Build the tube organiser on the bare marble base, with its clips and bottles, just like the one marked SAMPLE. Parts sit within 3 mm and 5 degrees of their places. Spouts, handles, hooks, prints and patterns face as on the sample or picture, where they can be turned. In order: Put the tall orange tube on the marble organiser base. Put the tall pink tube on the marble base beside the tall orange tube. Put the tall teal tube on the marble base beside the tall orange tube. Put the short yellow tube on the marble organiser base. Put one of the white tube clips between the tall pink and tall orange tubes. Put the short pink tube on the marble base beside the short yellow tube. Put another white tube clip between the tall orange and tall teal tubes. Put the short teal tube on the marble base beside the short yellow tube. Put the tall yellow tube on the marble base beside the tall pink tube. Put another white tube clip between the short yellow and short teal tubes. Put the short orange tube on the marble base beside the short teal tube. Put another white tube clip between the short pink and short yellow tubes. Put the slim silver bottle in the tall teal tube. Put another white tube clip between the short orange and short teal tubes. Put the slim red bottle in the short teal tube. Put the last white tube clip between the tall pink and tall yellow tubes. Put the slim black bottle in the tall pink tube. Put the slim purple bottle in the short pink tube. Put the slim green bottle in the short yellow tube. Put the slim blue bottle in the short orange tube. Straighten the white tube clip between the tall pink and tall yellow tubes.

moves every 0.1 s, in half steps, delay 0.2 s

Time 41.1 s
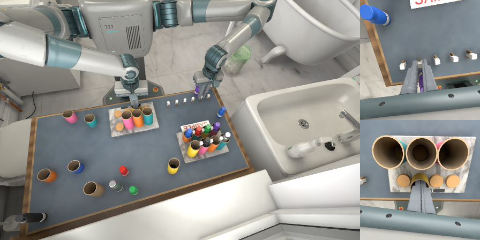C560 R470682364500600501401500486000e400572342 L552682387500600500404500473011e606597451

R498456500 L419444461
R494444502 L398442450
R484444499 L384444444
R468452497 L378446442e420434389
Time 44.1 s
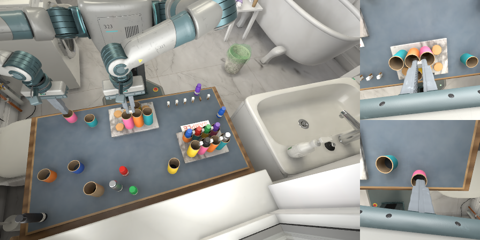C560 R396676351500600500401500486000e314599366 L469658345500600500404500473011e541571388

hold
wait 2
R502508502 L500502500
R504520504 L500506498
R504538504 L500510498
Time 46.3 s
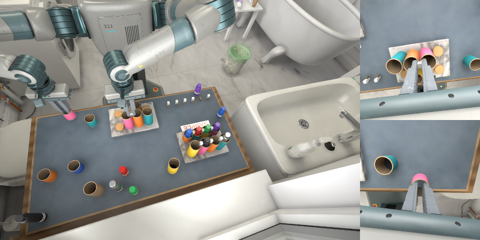C560 R398677351500600500401500486012e315598364 L470663345500600500404500473011e540573386

R542470510
R526484507
hold
hold
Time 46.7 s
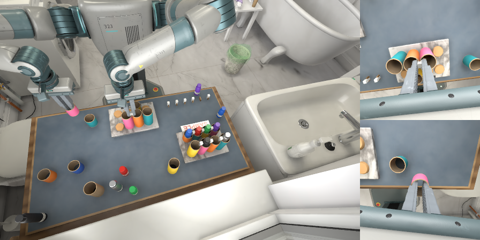C560 R405671352500600500401500486012e321592361 L470663345500600500404500473011e540573386

R502498502
hold
hold
L502506502500500500513
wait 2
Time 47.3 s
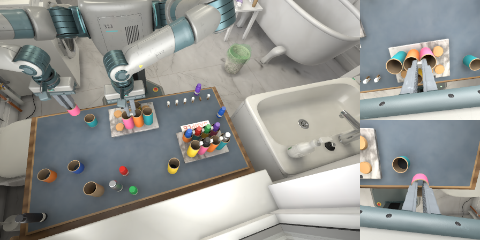C560 R405671352500600500401500486012e322592360 L470663345500600500404500473022e540573386

hold
hold
hold
L500490502
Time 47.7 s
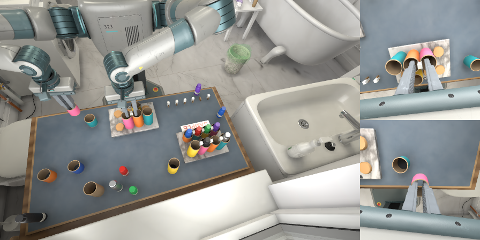C560 R405671352500600500401500486012e322592360 L470664345500600500404500473024e540573386

L500478502
R508496504 L502464502
R518492505 L506454504
R540484509 L518456513
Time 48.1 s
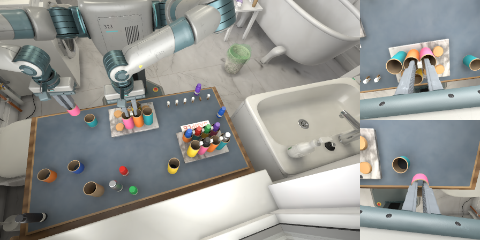C560 R405671352500600500401500486012e322592360 L469661345500600500404500473024e540572387

R564476512e563454468 L535466521
R589468517e592438459 L557478532500500500496
R611460522e614428456 L582490547
R625456525e630428455 L602502558e592496557
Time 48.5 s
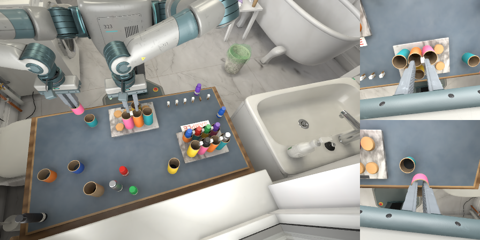C560 R413668354500600500401500486012e330586356 L474656347500600500404500473020e545570390

R633456527e640432459 L618512566e606504568
R637458527e645438465 L623520572e611512574
R639462527e645446473 L625526575e615522578
R639466527e647454479 L627532575e613530582
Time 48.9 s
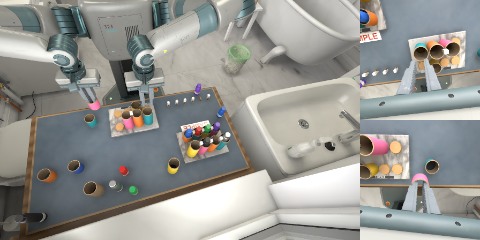C560 R434662357499600500401499486012e352574350 L491657357500600500404500473020e561569401

R641470527e647462485 L627536573e611536588
R641476527e646470491 L625538573e607542592
R641482527e644478495 L623542572e601548596
R631492527e636488497 L622546570e596554600
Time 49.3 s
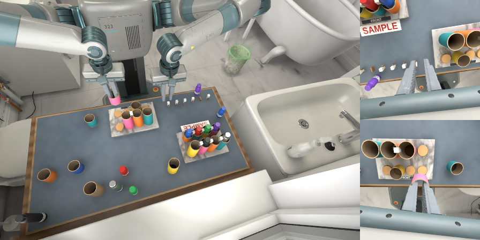C560 R456657361499600500401499486012e376566347 L511663368500600500404500473020e579574415

R615504522e620498498 L620552568e590560601
R593516519 L610554564
R570528515 L594556557
R548540512 L572552545
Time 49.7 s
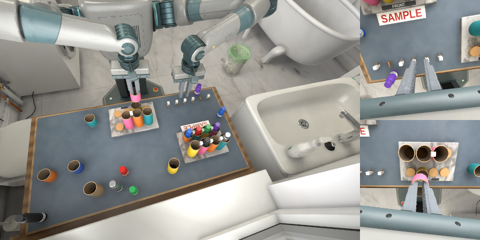C560 R476657365499600500401499486012e397564347 L531671379499600500404499473020e595583432

R526554507 L547546530
R512570502 L525532517
R504582502e531538479 L510518508
R500582500e529536481
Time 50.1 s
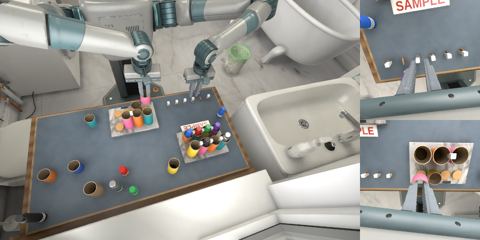C560 R483664366500600500401500486012e406568346 L541679385500600500404500473020e601591441

R498566502
R498546502
hold
hold
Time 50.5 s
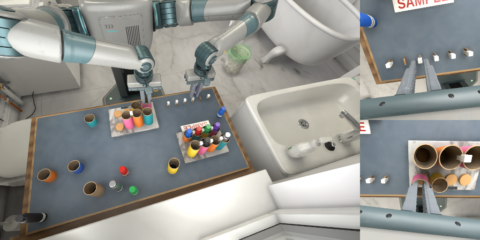C560 R483676366500600500401500486012e410573343 L542680385500600500404500473020e602592441

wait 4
R496498500 L496498500
R494498500 L494498500
hold
L496498500
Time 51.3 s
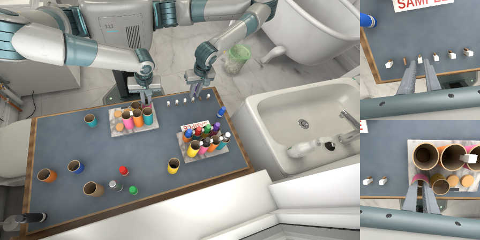C560 R483678366500600500401500486012e410574343 L542680385500600500404500473020e602592441

hold
hold
R492502504
R488504506
R488508506 L498504500
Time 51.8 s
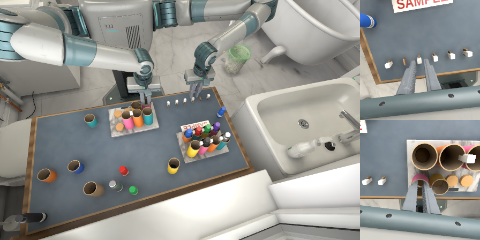C560 R483678366500600500401500486012e409574343 L541680385500600500404500473020e601592441

R490510504 L500514498
R494514504 L500526498
R496518502 L500534498
R498522502 L498530500
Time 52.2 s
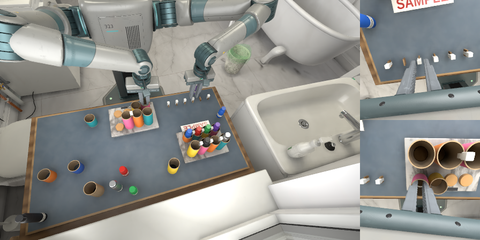C560 R481679367500600500401500486012e409574342 L541682385500600500404500473020e602593440

R498524502 L498522500
R498524504 L498512502
L498504500500500500480
R498510504
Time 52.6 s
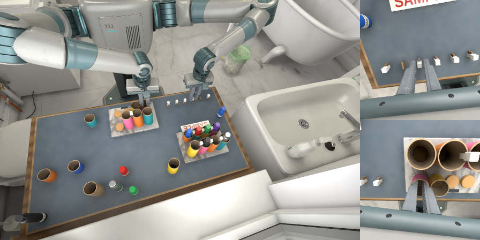C560 R481682367500600500401500486012e410576342 L541686384500600500404500473020e602595439

R498504504
hold
hold
R498502504500500500494
